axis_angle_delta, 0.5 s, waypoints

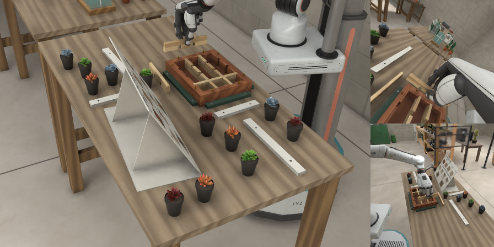R 527 184 129, 4 -6 -100, 39 -92 7, 5, tips 22 50 176, 34 78 178, 4 76 178, -14 59 82, -30 59 75. Base. Camera 750 1745 914, -11 -79 -60, -99 13 1

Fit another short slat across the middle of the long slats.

position: -6.0 9.1 -1.3; rotation: -0.01 0.09 -1.00 4.9; gripper: 0.0; thumb: 0.3 4.0 -1.7; index: -0.5 -1.9 -0.8; middle: 0.3 -1.9 -1.1; ring: 0.0 0.2 -0.3; little: 0.0 0.0 -0.2
base: 0.0 0.0 0.0
